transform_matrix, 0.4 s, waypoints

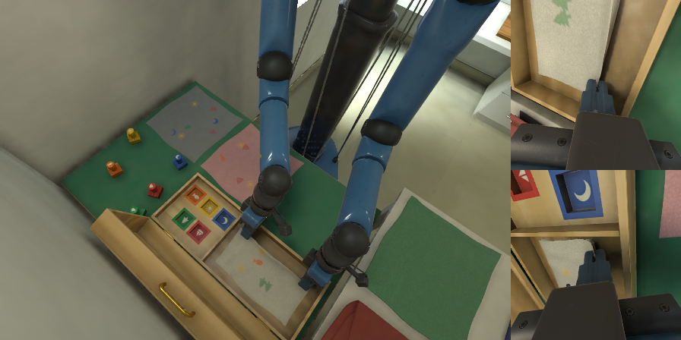R 592 115 32, 41 -1 -91, -91 1 -41, 3. L 596 322 30, 41 -1 -91, -91 1 -41, 3. Base. Camera 757 223 804, -39 -25 -89, -63 78 6
right matrix: -0.012 -0.911 0.413 0.592 -1.000 0.011 -0.007 0.115 0.002 -0.413 -0.911 0.032; gripper: 0.003
left matrix: -0.014 -0.913 0.407 0.596 -1.000 0.011 -0.010 0.322 0.004 -0.407 -0.913 0.030; gripper: 0.003
base: 0.000 0.000 0.000

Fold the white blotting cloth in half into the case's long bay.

right matrix: -0.012 -0.915 0.404 0.585 -1.000 0.011 -0.006 0.115 0.001 -0.404 -0.915 0.046; gripper: 0.016
left matrix: -0.014 -0.913 0.407 0.588 -1.000 0.011 -0.010 0.323 0.004 -0.408 -0.913 0.046; gripper: 0.015
